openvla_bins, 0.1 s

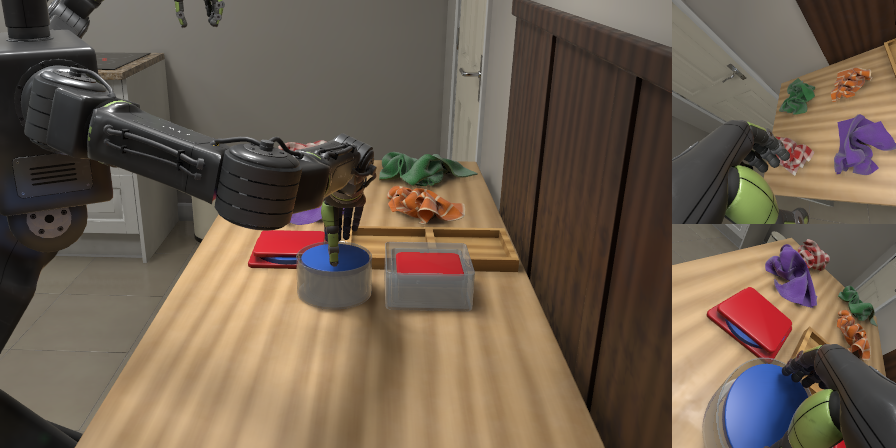R -6 39 1253, -3 92 38, -5 -38 92, 91, tips 15 -10 124, 21 96 126, 4 97 125, -12 96 122, -28 98 106. L -307 -456 1561, 0 93 36, -90 16 -41, 55, tips 15 -12 124, 21 -82 126, 4 -82 125, -12 -83 122, -27 -84 109. Base. Camera 591, 0 -93 -37

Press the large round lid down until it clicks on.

128 128 128 128 128 128 212 128 129 128 128 128 128 128 126 128 128 127 128 128 126 129 128 128 128 128 128 128 146 128 128 128 128 128 128 128 128 128 128 128 128 128 128 128 128 128 128
